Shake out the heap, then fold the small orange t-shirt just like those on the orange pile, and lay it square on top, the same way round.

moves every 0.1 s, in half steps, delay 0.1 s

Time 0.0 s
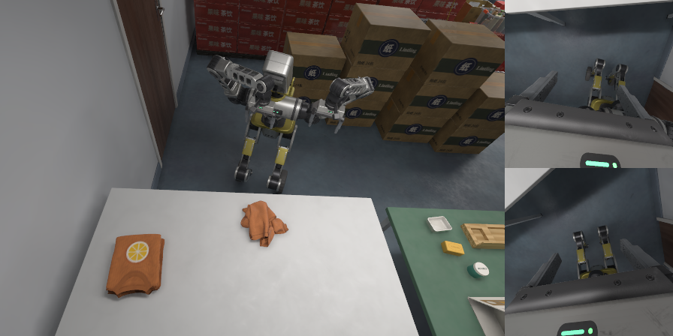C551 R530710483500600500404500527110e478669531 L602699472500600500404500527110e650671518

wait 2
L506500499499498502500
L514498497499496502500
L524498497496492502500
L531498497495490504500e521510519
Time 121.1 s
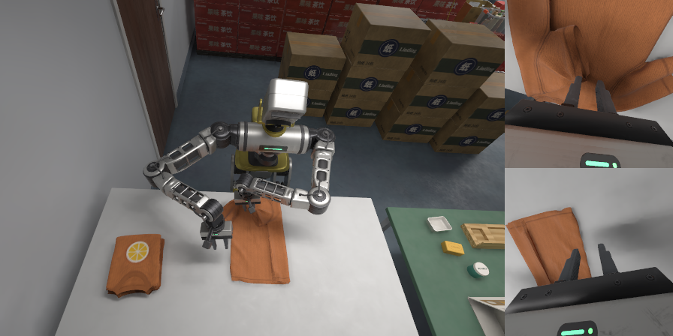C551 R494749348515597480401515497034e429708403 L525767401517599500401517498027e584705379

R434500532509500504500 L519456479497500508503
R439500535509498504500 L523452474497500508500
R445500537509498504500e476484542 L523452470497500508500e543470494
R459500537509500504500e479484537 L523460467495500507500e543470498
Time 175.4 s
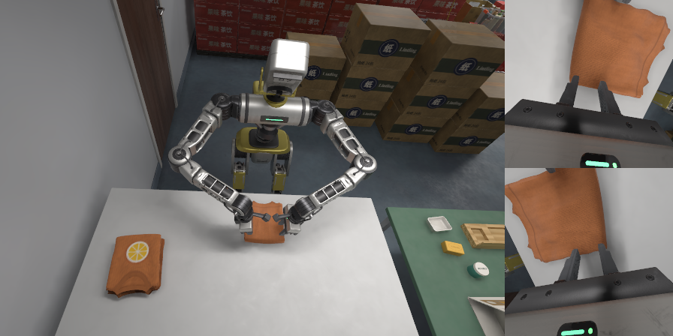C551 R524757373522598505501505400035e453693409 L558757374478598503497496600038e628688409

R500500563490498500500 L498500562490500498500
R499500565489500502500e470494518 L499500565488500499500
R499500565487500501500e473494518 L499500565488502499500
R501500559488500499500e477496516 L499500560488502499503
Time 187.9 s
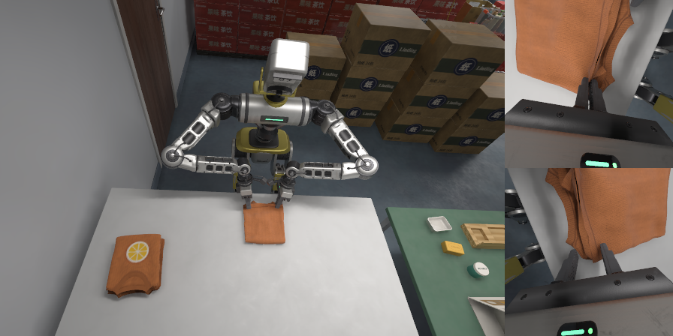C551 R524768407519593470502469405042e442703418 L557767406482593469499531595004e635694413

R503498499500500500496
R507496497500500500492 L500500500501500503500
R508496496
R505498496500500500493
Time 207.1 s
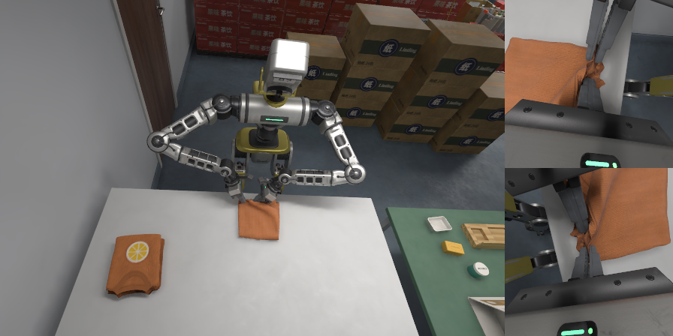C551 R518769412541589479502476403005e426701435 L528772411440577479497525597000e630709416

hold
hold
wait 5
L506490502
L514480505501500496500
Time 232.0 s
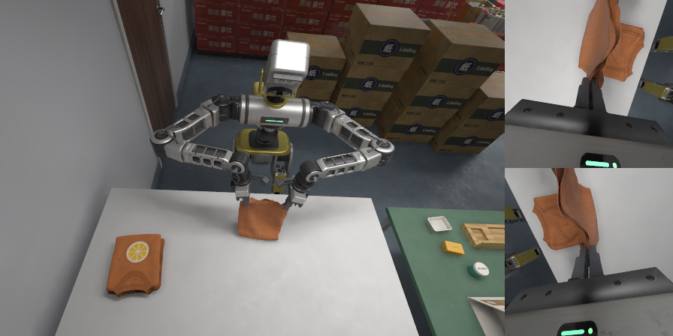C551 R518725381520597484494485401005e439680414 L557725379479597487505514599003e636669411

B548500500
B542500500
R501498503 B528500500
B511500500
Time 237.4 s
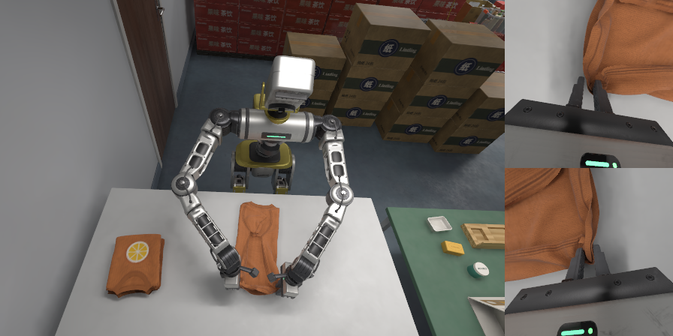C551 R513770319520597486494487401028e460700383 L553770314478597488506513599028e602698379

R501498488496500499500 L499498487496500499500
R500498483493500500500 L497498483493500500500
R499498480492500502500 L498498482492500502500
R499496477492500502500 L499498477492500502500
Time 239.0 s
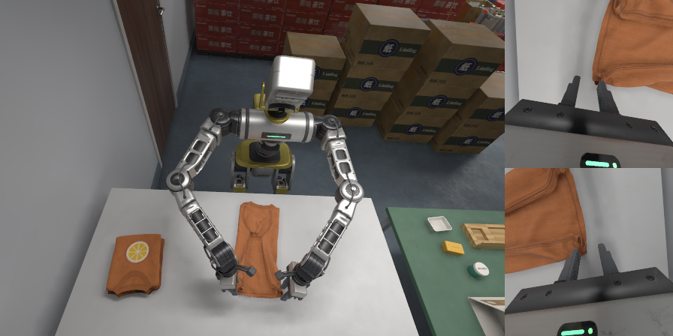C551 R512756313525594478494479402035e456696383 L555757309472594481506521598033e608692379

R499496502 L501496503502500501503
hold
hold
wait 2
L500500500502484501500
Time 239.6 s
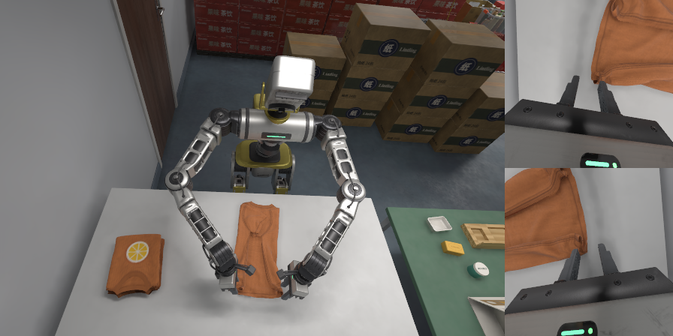C551 R511755313526594479494480402035e456695383 L555755310471594482505520598036e610691379

L497502501503468502500
L496500502505462503500
L497500505505464503500
L497500505505464503500
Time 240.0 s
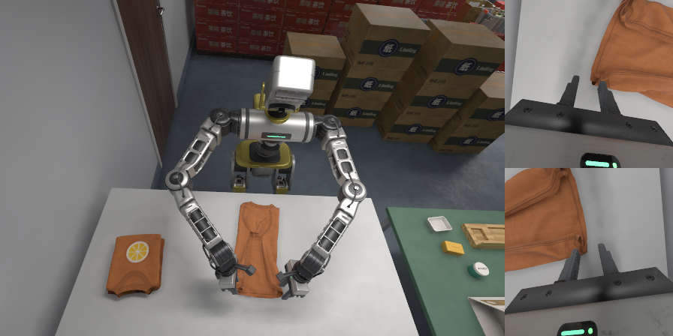C551 R511755313526594479494480402035e456695383 L555756310473594479487518597036e611690379

L495502504503462502503e498488496
L493502503505462503500
L494502505505462503500
L495502504505462503500
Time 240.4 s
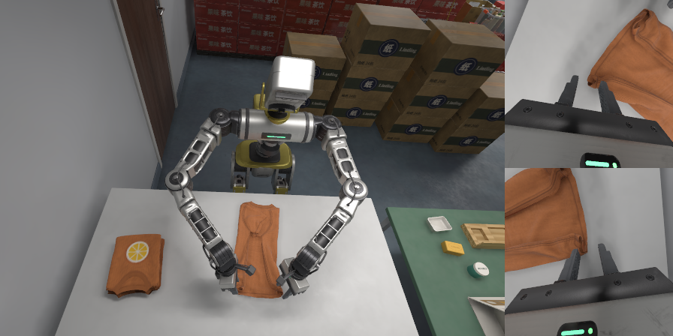C551 R511755313526594479494480402035e456695383 L554756311477594475460514591039e611689379

L495502504505462503500
L495504504505462503500
L495504507505462503500
L495504507505464503500
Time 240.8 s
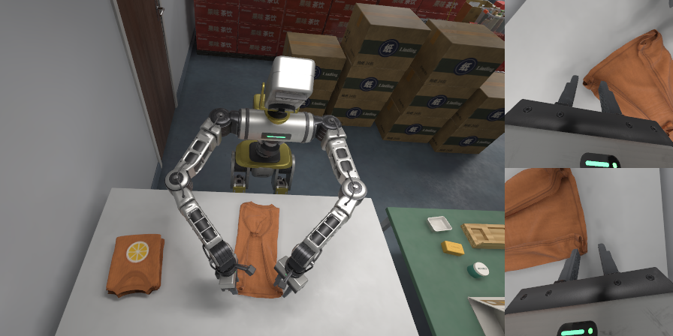C551 R511755313526594479494480402035e456695383 L553756311482595473436510576039e610688378

L494504505505464503503
L494504505505462503500e485494497
Re498492499 L495504504505462503500e484492499
L495504504503462502500
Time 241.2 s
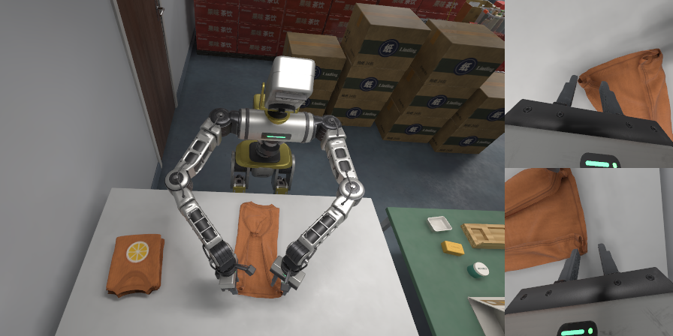C551 R511755313526594479494480402035e456695383 L551757313488595472417506555042e607687378

L495506504503462502500
L497506505505462503500
L497506505505462503500
L495506504505464503503
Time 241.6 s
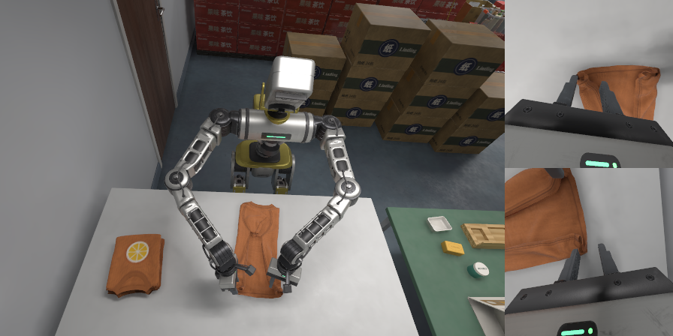C551 R511755313526594479494479402035e456694383 L550758314494596472405502530042e604687378

L497506505505464503500
L497506505504462505500
L498506503505462503500
L499508502505464503500e478500500
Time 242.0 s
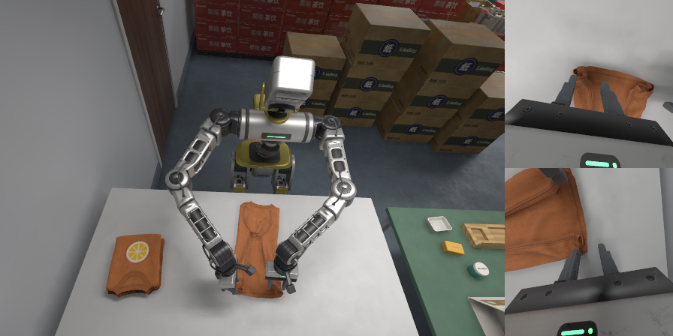C551 R511755313526594479494480402035e456694383 L550760315498597474400499502045e600688378

L496508502503464502500
L498506503503462502500
L498508503505464503500
L499512502503478502500
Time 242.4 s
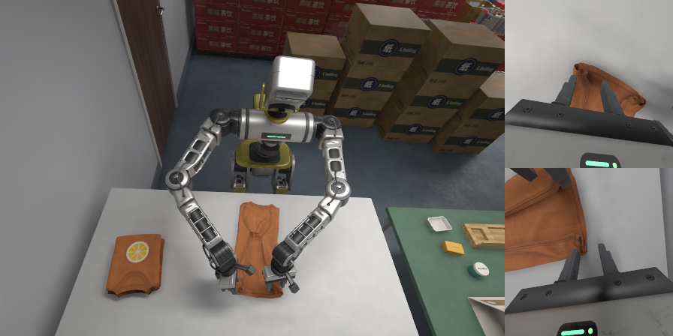C551 R511755313526594479494480402035e456694383 L549761315503597477403497474045e596689378

L499516502
L501522503
L499528502
L499528502
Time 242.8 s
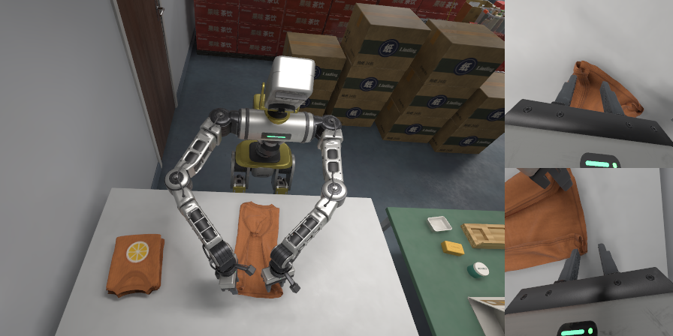C551 R511755313526594479494480402035e456694383 L549765316504598479407497465045e594691378

L499526502
L499520502
L500514500500500500495
L502508501
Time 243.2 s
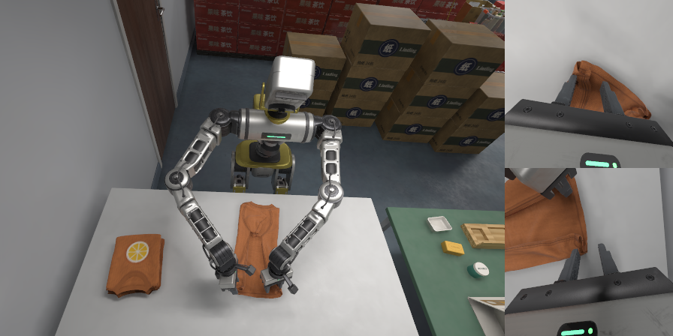C551 R511755313526594479494480402035e456694383 L549770316504598479406497465045e592695379

L501504503500500500493
L503500502
L504500501500500500492
L506498502
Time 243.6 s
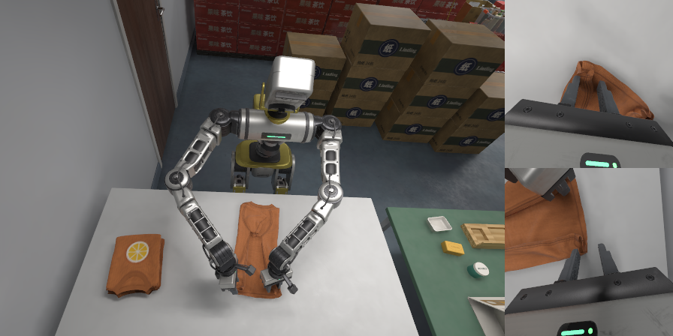C551 R511755313526594479494480402035e456694383 L549771316504598479406497465033e592695379

L505500503500500500494
L506500502
L506500502500500500493
L506500502
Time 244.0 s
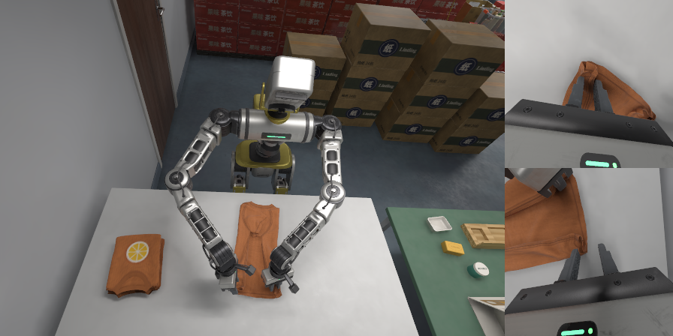C551 R511755313526594479494480402035e456694383 L550771317504598479406497465019e594695379

L504500501500500500496
L504500501
hold
L502500501500500500495
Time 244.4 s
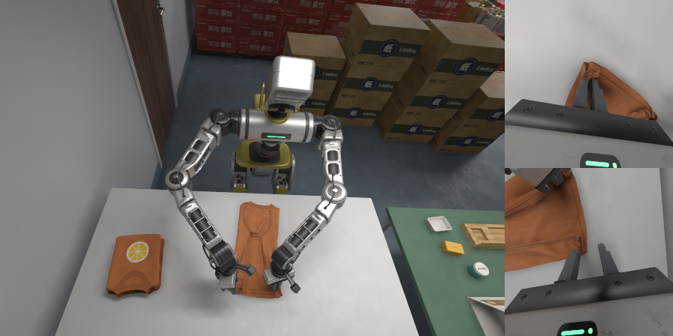C551 R511755313526594479494480402035e456694383 L551771317504598479406497465007e596695379

L502500501
hold
hold
hold
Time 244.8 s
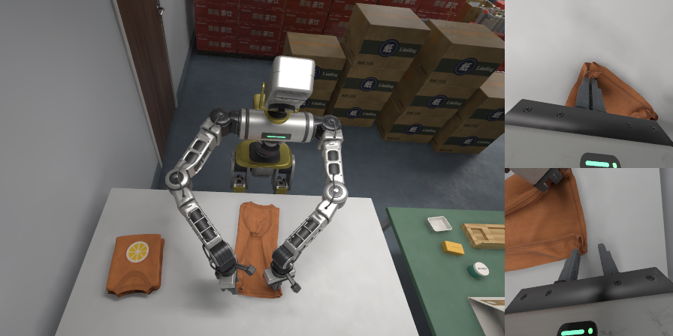C551 R511755313526594479494480402035e456694383 L552771317504598479406497465003e596695379

hold
L500496500
L500490500
L500482500
L499476502e505480496
L498474499e504478498
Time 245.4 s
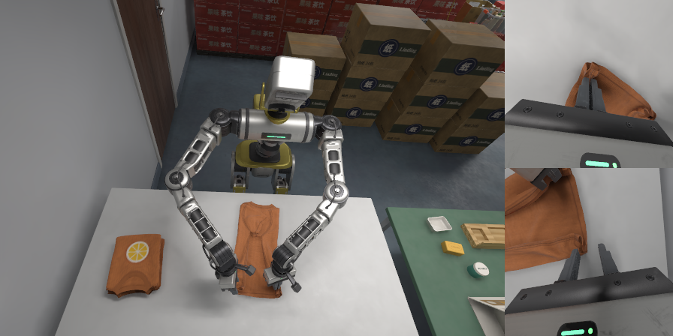C551 R511755313526594479494480402035e456694383 L552769317504598479406497465003e597694378

L498476499
L497484501
hold
hold
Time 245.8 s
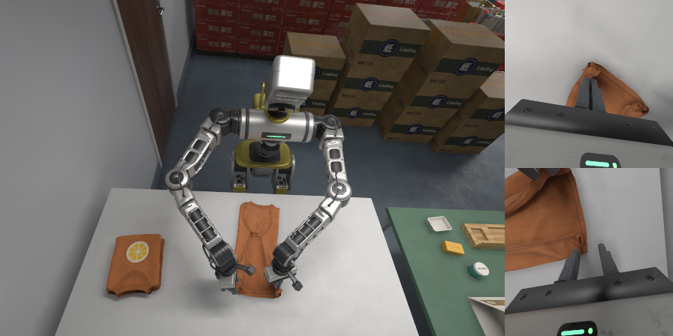C551 R511755313526594479494480402035e456694383 L551764317504598479406497465003e598690378

L500500500
hold
hold
hold
L502500501
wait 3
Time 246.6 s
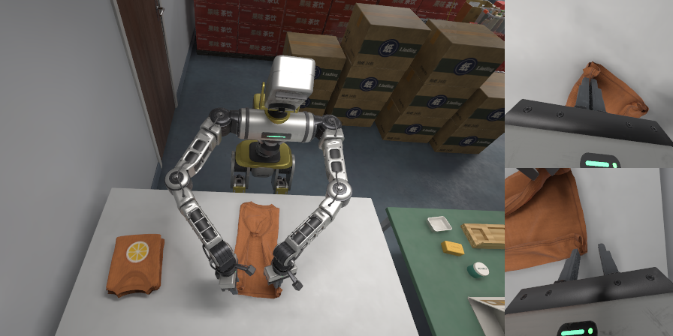C551 R511755313526594479494480402035e456694383 L551764317504598479406497465003e598690378

L497488501499506504500
L496478502499512509500
L493472503500514510500
L491474503500516510500
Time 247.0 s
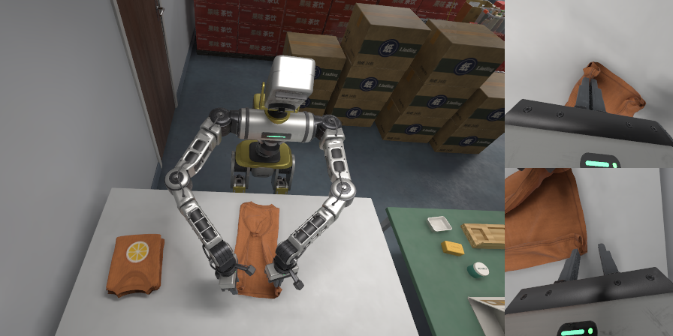C551 R511755313526594479494480402035e456694383 L551761318499598479405493470003e601689378

L487478501500516510500
L487484501499516509500
L484494499499514509500
L480502498498514510500
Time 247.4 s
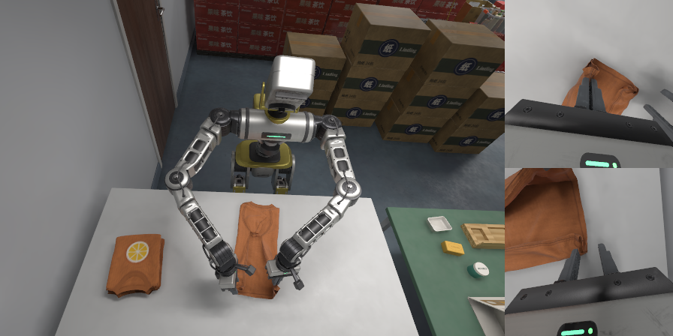C551 R511755313526594479494480402035e456694383 L548757318490597479403486482003e605687378

L475510497498516510500
L473512496496516509500
L473512496496514509500
L476514496496514509500
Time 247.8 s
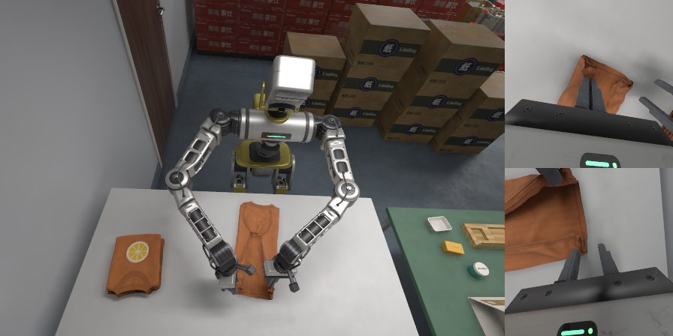C551 R511755313526594479494480402035e456694383 L543759317481596478403479493003e604690378

L479516495497512508500
L481518496498510506500
L482520495498508506500
L481524496498508506500
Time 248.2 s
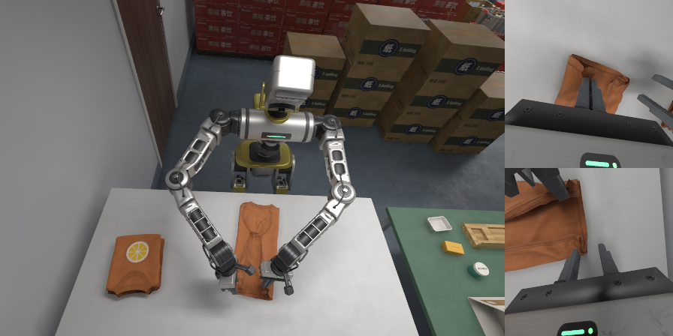C551 R511755313526594479494480402035e456694383 L538762316474594479404473502003e602694379

L485526497497508505500
L488526496497506505500
L490520498497506505500
L491516499497508505500
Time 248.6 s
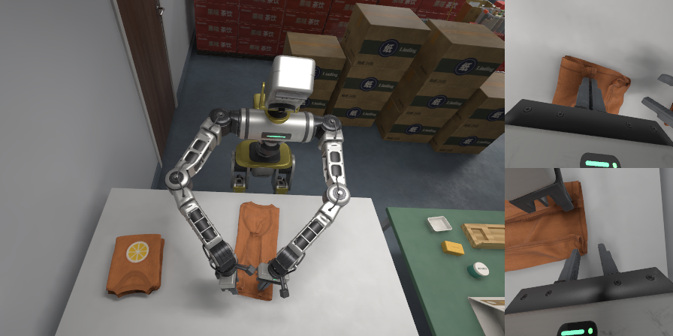C551 R511755313526594479494480402035e456694383 L535768315469593478405470507003e599698379

hold
hold
L500500500
hold
L500500500500500500510
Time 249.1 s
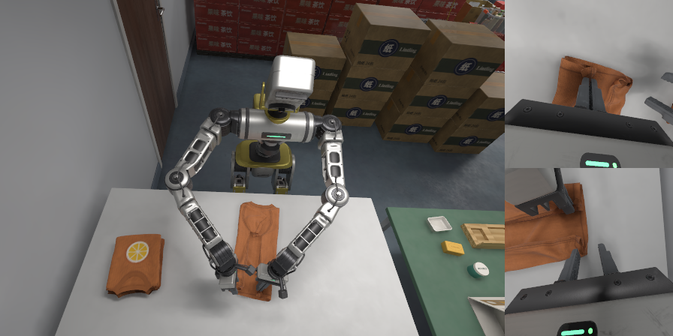C551 R511755313526594479494480402035e456694383 L534769315467592478406468510003e598700380

L497502501502500501506
L496502499503500499510
L494504501
L492502502500500500511
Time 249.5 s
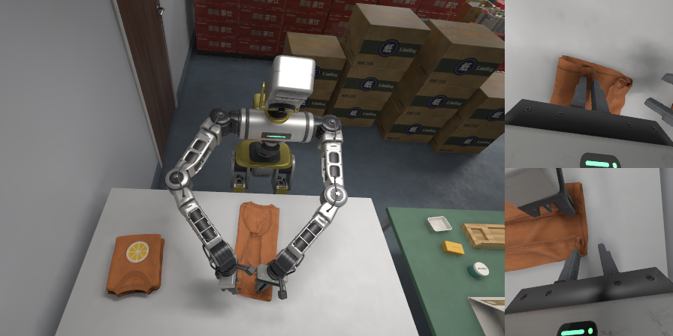C551 R511755313526594479494480402035e456694383 L534770315467592479406468510015e597700380

L492502502
L490502500
L487500501
L487498501
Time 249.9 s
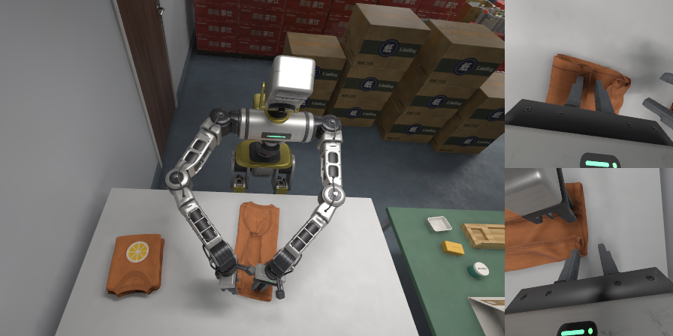C551 R511755313526594479494480402035e456694383 L532770315467592479406468510022e595701380

L489494502
L492492502500502500503e493488495
L502486501498510499500
L512478501497520498500
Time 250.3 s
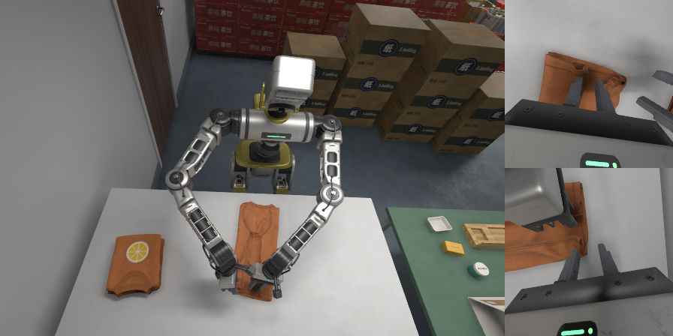C551 R511755313526594479494480402035e456694383 L530769316467592479406468511025e593700380

L522470503495526497500
L528466505495526497505
L531468504495526497500
L531476504497526498500
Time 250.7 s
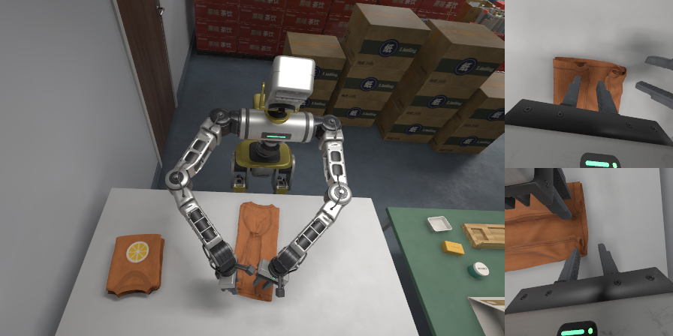C551 R511755313526594479494480402035e456694383 L535762316465592482409471529030e599696379

R500500500503500499500 L528486505497530498500
R502502501506500499503 L525492505495534497504
R505502503506500499500 L523496506495534497500
R508502506507498500500 L523498506492534497500
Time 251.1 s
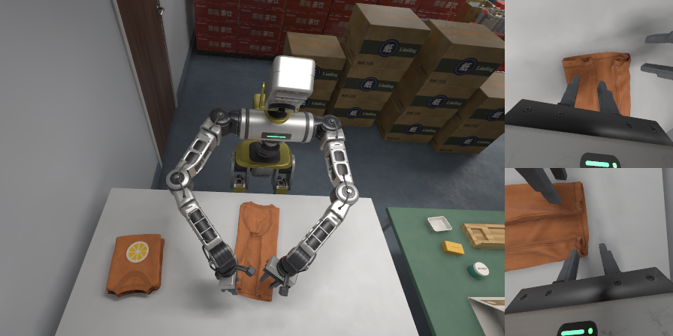C551 R512756313526595481494482402038e456694383 L540759318464592488418475551034e605695379

R510502507507498500500 L524498507493536495500
R511502508506498499503 L524498507495536497504
R510502510507500497500 L523498506495534497500
R510504510508500498500 L520500506493534495500
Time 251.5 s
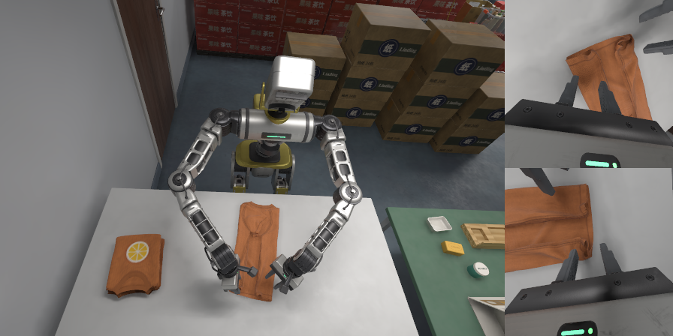C551 R514756315527595486496487401041e458695382 L546759319463593493433479572038e609695380

R513504509507498500500 L517500507493534495500e506494499
R515504510507498500500 L517500507495534497504e504494501
R516504511508500498500 L515500506495534497500e502498501
R521504512508500498504 L514500505494534498500e498498496
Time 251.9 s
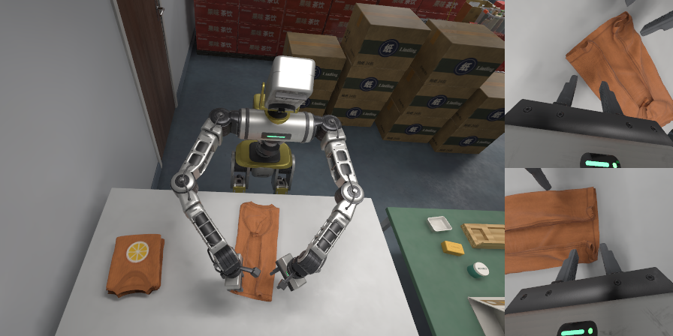C551 R516757317528596492496493400041e461695381 L549759321465594498454485587042e610695380

R527506514508498498500 L511502505495534497500
R530506516508498498506 L512500504493534495504
R530508516508498498500 L509500504493534495500
R530506516508498498500 L509502504494534498500
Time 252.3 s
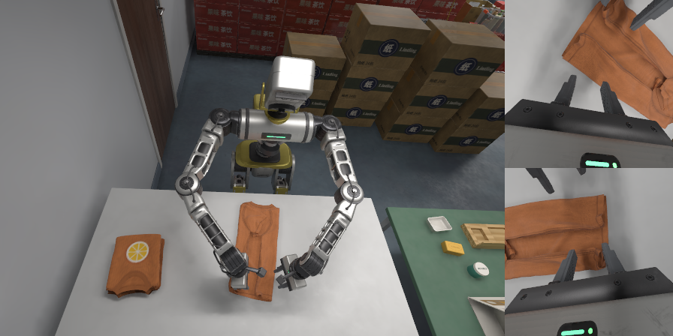C551 R522758320529596498497499400047e465696380 L552759322468595502477490597046e610695379

R527506514508498498500 L507502505494534498500
R520504509507498500500 L503502502495532497500
R511502505 L502502501497520498500
L500500500498506499503
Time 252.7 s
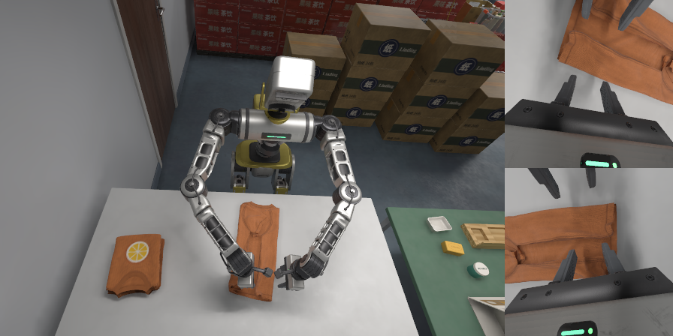C551 R528759323529596504499505400047e469697379 L553759322470595506501494600046e608695379

hold
hold
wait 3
B502500498
B505500495
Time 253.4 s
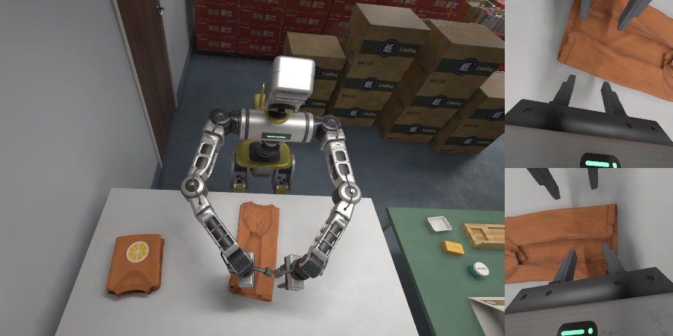C551 R528759323529596504499505400047e470697379 L553759322471595506501494600049e607695379

B507500492
L500502500 B508500491
B509500491
B509500491
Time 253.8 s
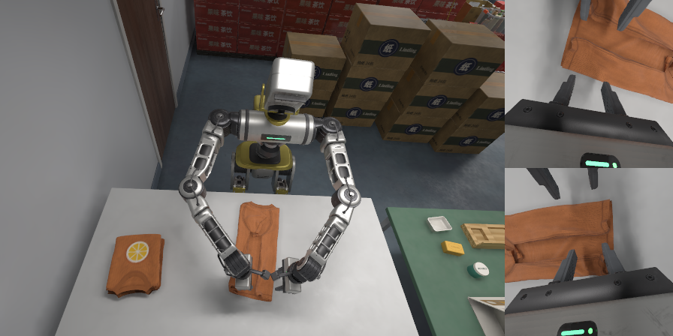C551 R525759321529596503496505400047e468697378 L550759320471595507503494600049e606695375

B509500492
B507500493
B505500495
hold
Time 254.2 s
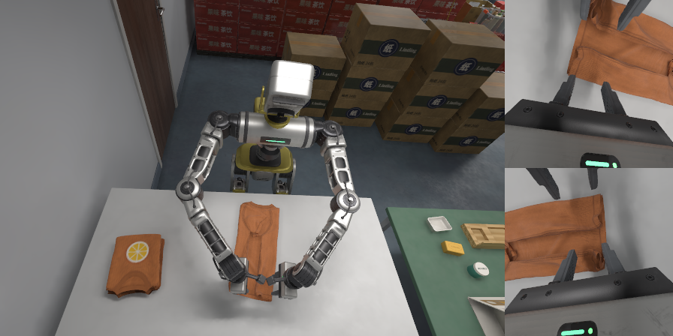C551 R521759317529596503494505400047e466697376 L547759316471595507506494600049e604695370

hold
hold
hold
hold
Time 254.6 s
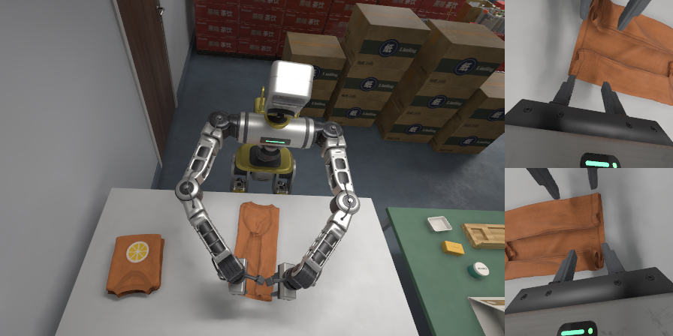C551 R521759317529596503494505400047e466697375 L546759315471595507506494600049e603695369

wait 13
R493504495503502499500 L495504494501496503500
R487506491503504499500 L489508488503490507500
R482510490503504499500 L483510483503488507500
R482512490503506499500 L481512482503488507500
